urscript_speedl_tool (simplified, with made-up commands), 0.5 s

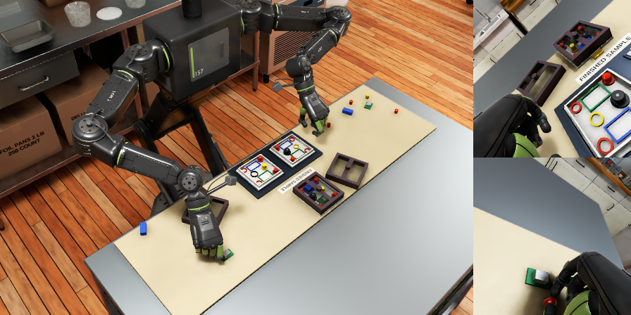R -65 1104 714, 0 100 0, 36 0 -93, 2, tips 18 34 106, 19 57 108, 6 45 64, -10 42 57, -22 41 52. L 245 1066 1161, 0 100 -1, -57 1 82, 17, tips 17 -24 106, 17 -70 108, 6 -44 74, -10 -40 66, -22 -39 60. Base. Camera 1122, 0 72 70, 100 0 0

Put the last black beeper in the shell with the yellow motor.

right: speedl(in_tool([0.000, -0.001, -0.001, 0.00, 0.00, 0.00]), a=5)
right: rq_move(255)
right: set_thumb([0.000, 0.000, 0.000])
right: set_index([0.000, 0.000, 0.000])
right: set_middle([0.000, 0.000, 0.000])
right: set_ring([0.000, 0.000, 0.000])
right: set_little([0.000, 0.000, 0.000])
left: speedl(in_tool([-0.169, 0.084, 0.044, 0.00, -0.01, 0.43]), a=5)
left: rq_move(209)
left: set_thumb([0.000, 0.000, 0.000])
left: set_index([0.001, 0.002, 0.000])
left: set_middle([0.000, 0.000, 0.000])
left: set_ring([0.000, 0.000, 0.000])
left: set_little([0.000, 0.000, 0.000])
set_base([0.000, 0.000, 0.000])
